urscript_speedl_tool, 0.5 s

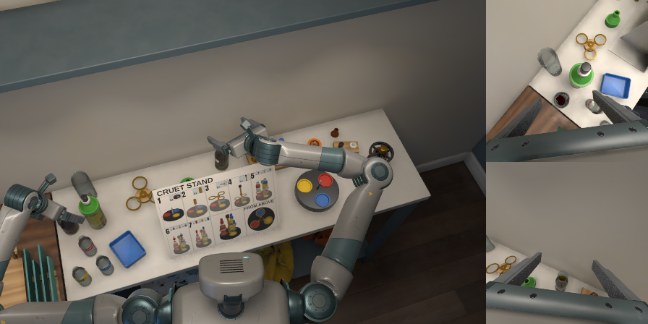R 7 1385 901, -47 59 66, 82 0 58, 128. L -531 1499 641, 14 95 27, 90 -1 -44, 128. Base. Camera 1678, 4 87 49, 100 -4 0

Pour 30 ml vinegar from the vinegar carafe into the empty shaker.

speedl(in_tool([0.000, 0.000, 0.000, 0.00, 0.00, 0.00]), a=5) # right
rq_move(0) # right
speedl(in_tool([-0.040, -0.027, 0.037, 0.00, 0.00, 0.00]), a=5) # left
rq_move(56) # left
set_base([0.000, 0.000, 0.000])
